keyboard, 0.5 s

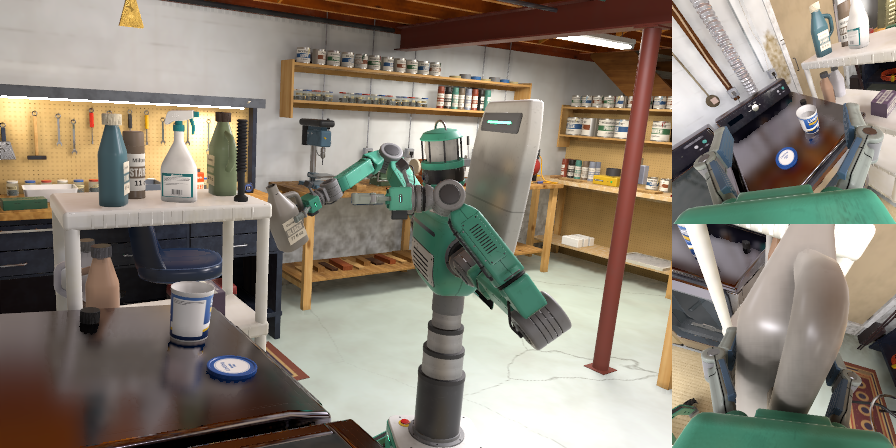R -158 394 2039, -71 41 -57, -62 1 78, 94. L 47 201 1286, -100 7 5, 6 19 98, 116. Base. Camera 629, 1 20 98, 100 -5 0

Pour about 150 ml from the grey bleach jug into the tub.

R> d1 r1 s1 x10 L> d1 s2 B -50 143 -0.5
